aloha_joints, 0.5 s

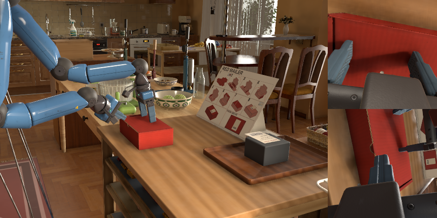R joints -17 -17 114 20 -41 -95, 476 -38 902, 72 46 -52, 59 0 81, 0. L joints -20 30 68 -4 -88 20, 619 33 866, 18 0 -98, 1 -100 0, 90. Torso joints 702. Base. Camera 65 -1351 1310, 40 88 -27, 91 -41 1
[-0.351, 0.525, 1.184, -0.062, -1.544, 0.358, 0.96, -0.302, -0.296, 1.990, 0.353, -0.721, -1.662, 0.00, 0.702, 0.000, 0.000, 0.000]

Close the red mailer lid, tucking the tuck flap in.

[-0.351, 0.525, 1.256, -0.064, -1.619, 0.353, 0.96, -0.303, -0.298, 1.994, 0.351, -0.721, -1.660, 0.00, 0.702, 0.000, 0.000, 0.000]
